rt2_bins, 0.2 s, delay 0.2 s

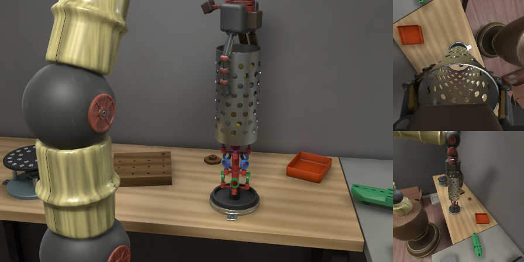R 444 -323 315, 0 0 -100, -77 64 0, 100. Base. Camera -527 -82 606, 91 -14 -38, -15 -99 0

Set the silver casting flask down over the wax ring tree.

0 128 127 104 128 128 128 85 128 128 128
